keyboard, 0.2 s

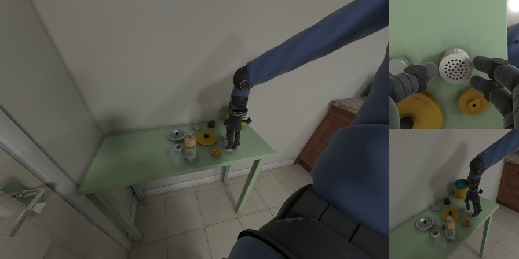R 198 491 553, 0 100 0, -3 0 -100, 45, tips 0 -34 175, 15 34 177, -15 33 177. Base. Camera 1402, 0 59 81, 100 0 0

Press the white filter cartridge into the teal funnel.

> f5 z6 thumb 0 -4 1 index 0 3 1 middle 0 3 0
